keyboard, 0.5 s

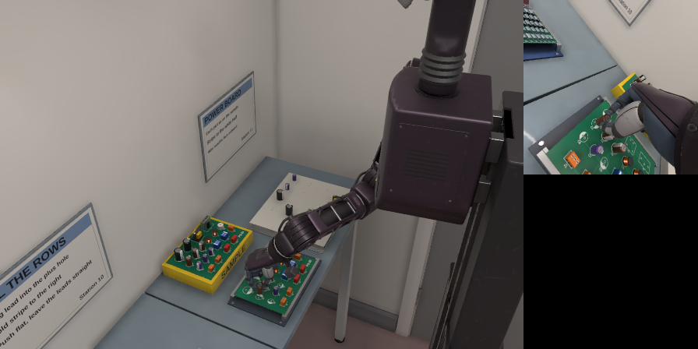R -32 930 828, 0 100 0, -98 0 21, 4, tips 13 27 105, 13 51 106, 6 38 53, -8 36 47, -18 35 43. Base. Camera 1792, -2 59 81, 100 3 0

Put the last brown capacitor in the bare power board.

> f6 x4
